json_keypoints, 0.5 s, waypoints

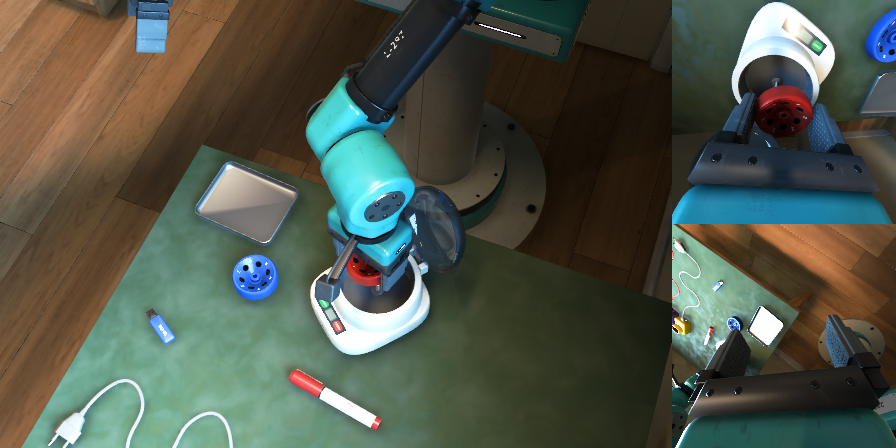R 507 -287 237, 43 -5 -90, -71 -64 -30, 94. L 660 111 116, 1 0 -100, -28 -96 0, 65. Camera 1119 318 1101, -43 -24 -87, -41 91 -4
{"right": {"points": [455.1, -280.7, 345.0, 547.0, -250.1, 254.0, 466.4, -322.9, 219.5]}, "left": {"points": [659.4, 110.6, 235.5, 647.9, 70.0, 115.4, 672.1, 151.4, 115.6]}}

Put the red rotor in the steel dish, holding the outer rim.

{"right": {"points": [455.0, -280.7, 345.0, 546.9, -250.1, 254.1, 466.3, -323.0, 219.6]}, "left": {"points": [631.6, 18.2, 241.9, 623.9, -16.1, 121.9, 643.4, 51.2, 121.8]}}
